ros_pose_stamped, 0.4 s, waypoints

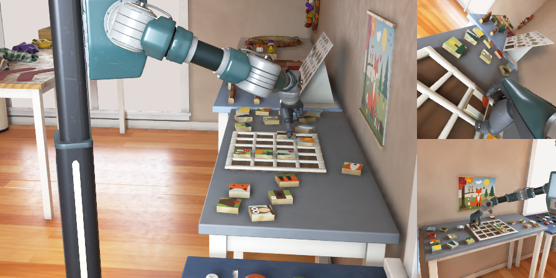R 622 136 32, 13 -6 -99, 39 92 0, 39, tips 15 10 124, 15 83 126, 6 44 69, -10 40 59, -21 39 54. Base. Camera -128 -1526 589, 26 92 -31, 96 -27 0
pose: {position: {x: 0.6217, y: 0.1364, z: 0.0319}, orientation: {x: 0.197, y: 0.978, z: -0.015, w: 0.069}}
gripper: {position: 0.0385}
thumb: {thumb_x: 0.0147, thumb_y: 0.0099, thumb_z: 0.1244}
index: {index_x: 0.0148, index_y: 0.0831, index_z: 0.1256}
middle: {middle_x: 0.0062, middle_y: 0.0438, middle_z: 0.0687}
ring: {ring_x: -0.0098, ring_y: 0.0404, ring_z: 0.0591}
little: {little_x: -0.0214, little_y: 0.0390, little_z: 0.0537}
base: {forward: 0.0000, left: 0.0000, turn_left: 0.000}

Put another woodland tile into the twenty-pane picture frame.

pose: {position: {x: 0.6215, y: 0.1373, z: 0.0459}, orientation: {x: 0.197, y: 0.978, z: -0.015, w: 0.069}}
gripper: {position: 0.0377}
thumb: {thumb_x: 0.0147, thumb_y: 0.0110, thumb_z: 0.1244}
index: {index_x: 0.0149, index_y: 0.0833, index_z: 0.1256}
middle: {middle_x: 0.0062, middle_y: 0.0438, middle_z: 0.0737}
ring: {ring_x: -0.0098, ring_y: 0.0398, ring_z: 0.0662}
little: {little_x: -0.0213, little_y: 0.0401, little_z: 0.0582}
base: {forward: -0.0001, left: -0.0001, turn_left: 0.000}
